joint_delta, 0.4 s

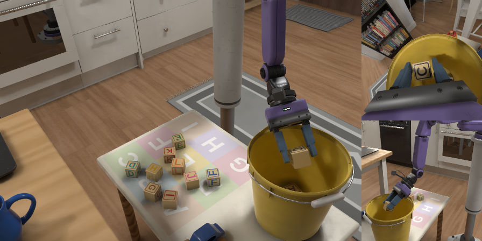R joints 13 -39 84 86 6 -45 -165, 621 185 233, 76 28 -59, 18 -96 -22, 52. Camera 1220 34 797, -78 -16 -61, -14 99 -8

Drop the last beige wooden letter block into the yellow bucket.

R503496489517501494501516
